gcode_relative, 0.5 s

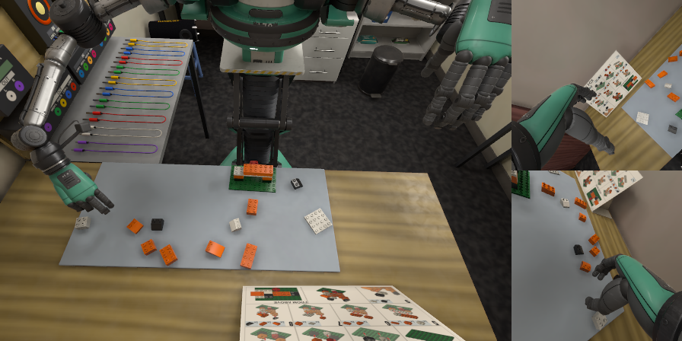R 497 -443 102, 0 -1 -100, 68 73 -1, 44, tips 15 17 124, 23 76 125, 7 76 125, -10 40 66, -21 39 59. L 458 261 486, 0 0 -100, -97 25 0, 96, tips 15 12 123, 21 -106 124, 4 -106 125, -13 -107 122, -28 -104 102. Base. Camera 773 -18 739, -53 1 -85, -3 100 3

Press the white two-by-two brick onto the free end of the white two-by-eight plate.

T1 G91 G1 X16.1 Y-46.1 Z-4.9 A0.2 B-0.4 C-21.1 S43.7
